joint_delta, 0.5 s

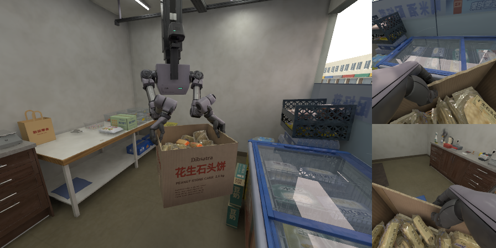R joints 31 -10 90 141 98 -91, 628 -179 330, 41 15 -90, 1 -99 -16, 0, tips 14 51 120, 22 65 128, 5 67 128, -13 67 123, -32 67 109. L joints 30 -11 91 139 98 -91, 624 177 329, 41 -13 -90, 0 -99 14, 0, tips 13 -46 122, 22 -60 127, 5 -61 129, -12 -61 123, -31 -60 111. Torso joints 709. Base. Camera 1408 -236 651, -93 24 -27, 25 97 1

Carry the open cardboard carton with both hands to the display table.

R508490500499504502500t505521487i498472489m500482492r501491497l500497500 L511492499504506508500t507474484i498525489m500518492r501510496l501511497 T501 B522466324
